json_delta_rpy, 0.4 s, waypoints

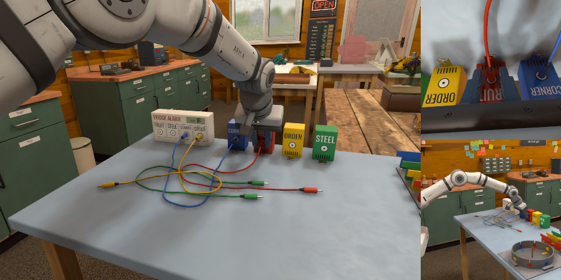R 868 107 46, 47 15 -87, -29 96 0, 25. Camera 290 -189 312, 72 59 -37, 62 -78 -4

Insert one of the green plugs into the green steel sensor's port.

{"arm": {"position": {"x": -3.4, "y": -0.8, "z": 3.6}, "rotation": {"roll": 0.0, "pitch": 0.1, "yaw": 0.0}, "grip": 0.24}}
